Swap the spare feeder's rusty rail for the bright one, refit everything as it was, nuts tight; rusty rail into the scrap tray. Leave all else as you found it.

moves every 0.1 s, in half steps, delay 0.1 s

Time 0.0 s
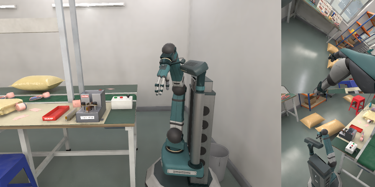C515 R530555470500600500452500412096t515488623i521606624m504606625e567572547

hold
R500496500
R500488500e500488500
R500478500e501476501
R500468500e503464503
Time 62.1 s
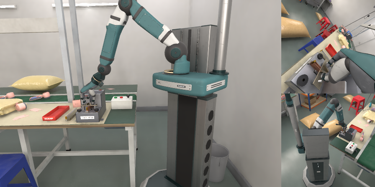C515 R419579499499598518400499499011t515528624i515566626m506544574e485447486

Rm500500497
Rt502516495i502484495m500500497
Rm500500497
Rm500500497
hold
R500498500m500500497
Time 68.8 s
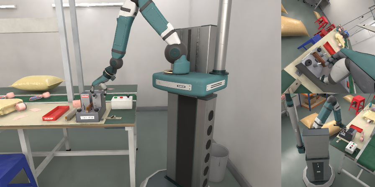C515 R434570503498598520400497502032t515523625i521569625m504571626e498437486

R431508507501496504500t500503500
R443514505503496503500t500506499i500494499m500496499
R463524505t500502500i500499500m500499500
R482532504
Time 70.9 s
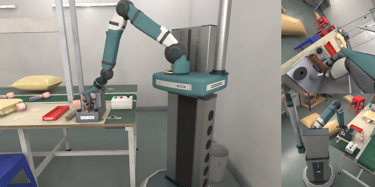C515 R419584505494597522400494499006t515536625i521557626m504557626e482452489

Rt503528486i499480490m500489494
Rt506540476i498471484m501483492
Rt506540476i499471484m501484492
hold
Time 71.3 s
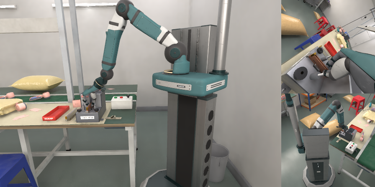C515 R419585505494597522400494499002t515538624i520556625m507556625e482452489

hold
R501490499m499484491
R501480499
R501458499
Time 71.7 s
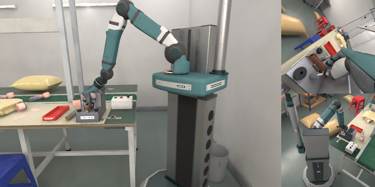C515 R419584505494597522400494499002t516539624i522556625m509556625e482452489

R501436499
R500414500
R497400500
R489396503
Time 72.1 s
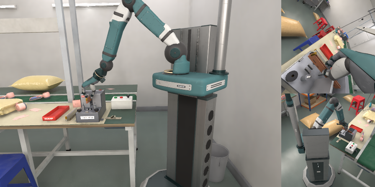C515 R419569505494597522400494499002t516538624i522555625m509556625e490443487

R475406506
R442442512
R412478519t506540476i497473485m496483490
R395498522501498499500
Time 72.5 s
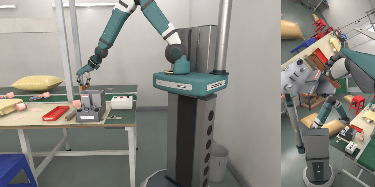C515 R411553507494597522400494499002t516538624i522555625m509556625e499436485

R395502522
R398510519i498472484m503487493
R401522519i498471484m504490495
R405538518
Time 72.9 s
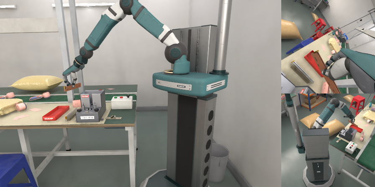C515 R388555511495598521400496498001t518538624i521556625m502553624e487446487

R412552516500498503500
R421564514t503540476m501488493
R426572514
R433574512
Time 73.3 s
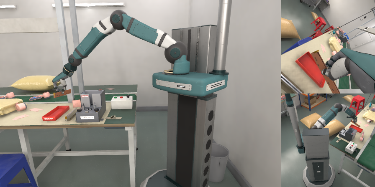C515 R370567515495598521400496498001t519538624i521556625m505554625e473464490

R441570511
R452558508t502539476
R466542505
R480522503
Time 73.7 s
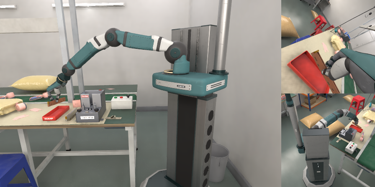C515 R358581517495598521400496498001t518538624i521556625m505554625e465485492

hold
hold
hold
R499526499t501539477
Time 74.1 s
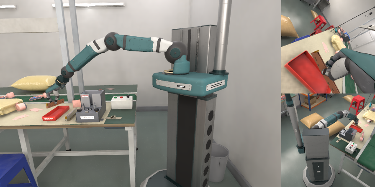C515 R356583518494598521400495497001t518539624i521556625m505554625e464491492

R497552497
R499564499
R499558501
R500544500
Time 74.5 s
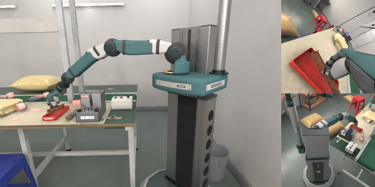C515 R356594517495598521400495497002t518539624i521556625m505554625e463498492

R500528500
R500512500
Rt500539477
hold
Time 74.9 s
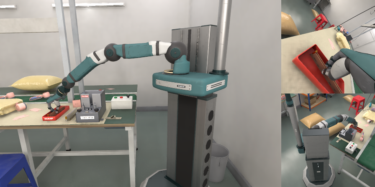C515 R356599517494597522400495497001t518539624i521556625m505554624e462505493

hold
R501502499t499521491i499484493m500494497
Rt501500500i500499500m500499500
Rt500498500i500502500m500502500
Rt500496500i500504500m500504500
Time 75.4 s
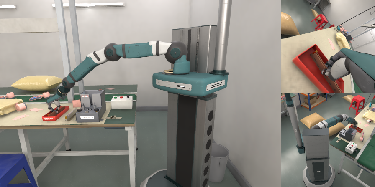C515 R356599517494597522400494497003t518538624i521557626m505555625e462505493

Rt499491500i500510499m500511500
Rt498490500i500510499m500512500
Rt498493500i500506499m499507500
Rt498498500i500501500
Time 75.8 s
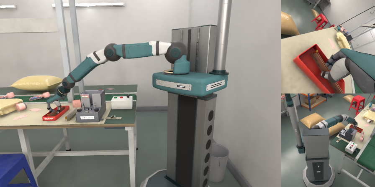C515 R356599517494598521400495497020t517530624i521565625m505565625e462505493

R499496501
R499490501
R500474500
R501454499
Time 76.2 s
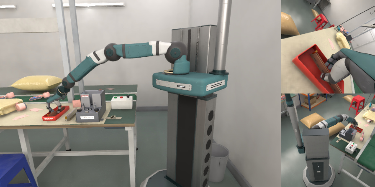C515 R356598517494597521400495497024t516527624i521567625m504567625e462505493

R518444493500500497500
R547446485497500491500
R572454476496502487500
R591464469493502484500
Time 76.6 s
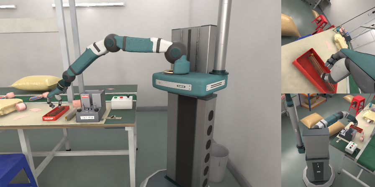C515 R360588516496598521400497497024t516527624i521566625m504567625e464490492

R596476467493502484500
R594484469493502484500
R571502478494502486500
R537524489
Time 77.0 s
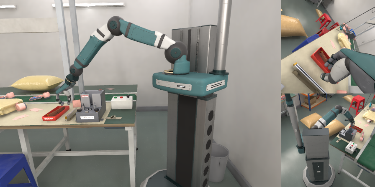C515 R380582509506598517400506499024t516527624i521566625m504567625e470470490

R513532496
R504520499
hold
hold
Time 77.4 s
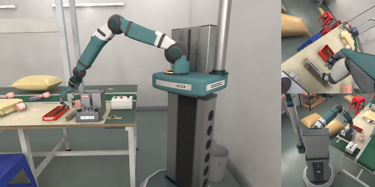C515 R385587507510598515400510499024t516527624i521566625m504567625e470469489

R500518500
R500538500499502499500
R500546500
R500542500
